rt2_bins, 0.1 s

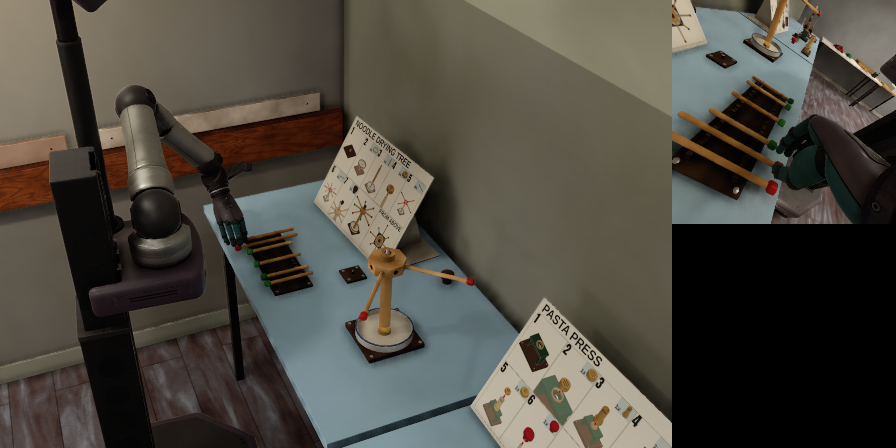R 299 339 822, 14 -5 -99, 10 -99 7, 16, tips 15 30 124, 21 60 125, 4 63 126, -12 64 121, -28 66 109. Base. Camera 14 -1545 2115, 24 80 -55, 96 -30 0

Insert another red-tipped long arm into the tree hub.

0 128 128 122 128 128 128 213 128 128 128 128 128 128 128 128 128 128 128 128 128 128 128 128 128 128
